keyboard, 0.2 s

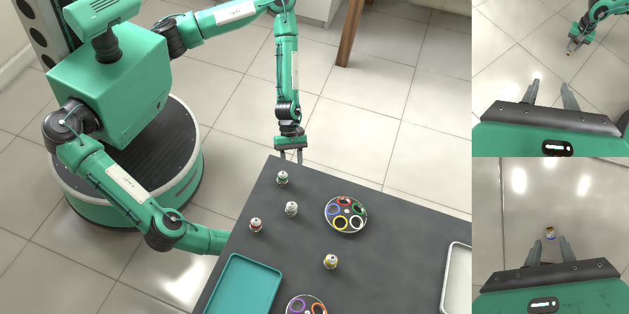R 130 1487 597, 5 100 3, 100 -5 -5, 37. L 199 1272 903, 10 75 -66, -99 0 -15, 45. Camera 1548, 0 80 60, 100 0 0

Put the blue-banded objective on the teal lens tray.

R> d2 f21 s5 i1 e1
